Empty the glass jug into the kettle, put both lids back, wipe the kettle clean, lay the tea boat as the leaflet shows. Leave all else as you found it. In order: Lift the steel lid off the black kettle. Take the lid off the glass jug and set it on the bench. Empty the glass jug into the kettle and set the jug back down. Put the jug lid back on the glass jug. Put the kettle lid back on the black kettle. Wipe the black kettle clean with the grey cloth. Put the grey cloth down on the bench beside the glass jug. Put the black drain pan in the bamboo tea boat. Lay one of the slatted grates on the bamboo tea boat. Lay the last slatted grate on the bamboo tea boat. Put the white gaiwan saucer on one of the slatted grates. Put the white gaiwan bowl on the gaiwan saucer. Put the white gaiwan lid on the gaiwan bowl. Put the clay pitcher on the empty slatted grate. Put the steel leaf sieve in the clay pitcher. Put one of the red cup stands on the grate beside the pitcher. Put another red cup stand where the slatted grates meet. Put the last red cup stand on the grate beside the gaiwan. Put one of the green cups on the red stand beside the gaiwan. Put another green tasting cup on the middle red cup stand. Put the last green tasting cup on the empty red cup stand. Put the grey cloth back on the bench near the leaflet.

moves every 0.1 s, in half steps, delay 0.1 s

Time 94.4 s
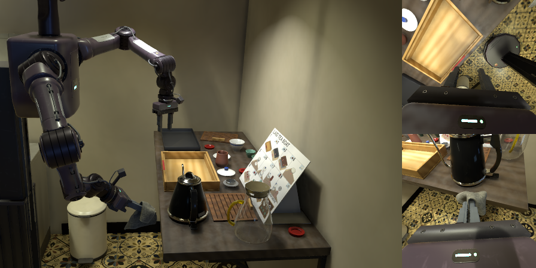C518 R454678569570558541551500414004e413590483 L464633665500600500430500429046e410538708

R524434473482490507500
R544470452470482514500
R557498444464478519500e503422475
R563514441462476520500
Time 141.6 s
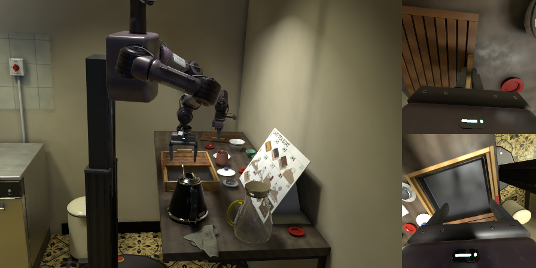C518 R486671670501600500400501504098e506574605 L533694820500600500486500401011e485582774

R532456415 L494468492
R540448399 L487450472500498500500
R537450399 L485436446500496500500
R537452399e466446404 L480440421
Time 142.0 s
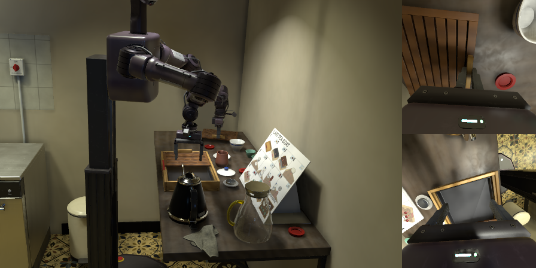C518 R493662653501600500400501504098e505567588 L532687816500600500487500401011e481574781

R538454397 L478454402499496498500
R543454397 L479464394499496498500
R543456397 L478468392500496500500
R543460394 L479470391499496498500
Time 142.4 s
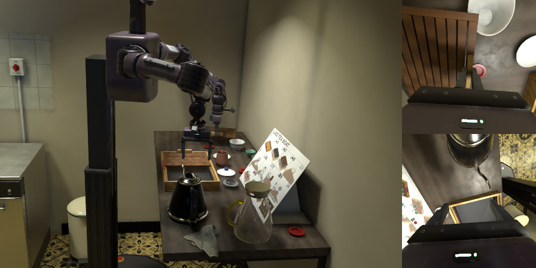C518 R502651631501600501400501504098e494556565 L528678795501600500490500400011e469563791

R542464392498500501500 L478472392497496500500
R542466392e433476449 L476474394498494501500
R543466394e438478458 L479476394499494498500e506498498
R544468392e443488464 L477478395499496498500e513498494
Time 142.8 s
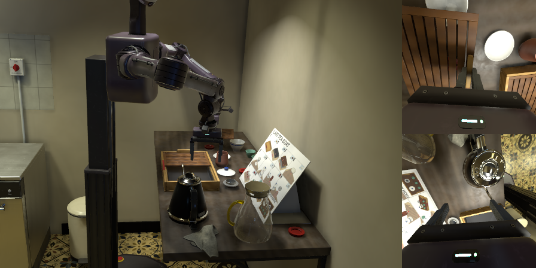C518 R512644607500600500400500503098e477549549 L523672772501600499495499400011e464561793

R545472390e452490475 L478480392499496498500e524502488
R542476389 L476486391500496500500
R545476390 L478484389500496500500
R545480390 L476488391500496500500
